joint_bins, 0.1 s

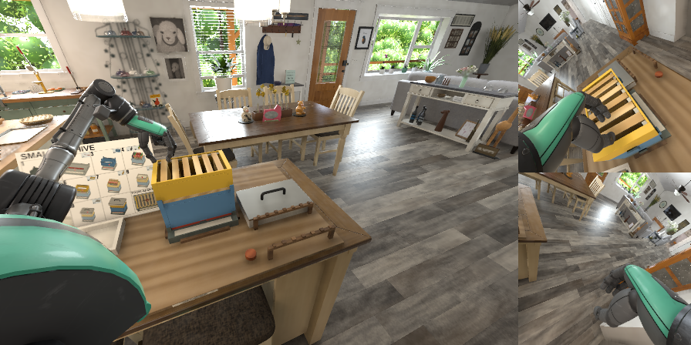R joints 64 101 -31 117 97 -82 22, 366 -405 1350, 0 0 -100, 100 -1 0, 34, tips 15 22 124, 21 72 125, 4 72 125, -13 72 122, -27 74 109. L joints 39 68 3 56 84 -100 -62, 410 613 1196, -3 -2 -100, -80 60 1, 26, tips 16 -26 125, 24 -67 126, 7 -67 126, -10 -41 60, -22 -39 55. Torso joints 422. Base. Head 31 32. Camera 79 47 1503, 72 44 -53, 52 -85 0

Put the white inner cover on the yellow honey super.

128 128 128 128 128 128 128 91 128 128 128 128 128 128 128 128 128 128 128 128 128 128 128 129 128 127 128 128 128 128 69 128 128 128 128 128 128 128 128 128 128 128 130 129 128 129 128 128 128 128 128 128
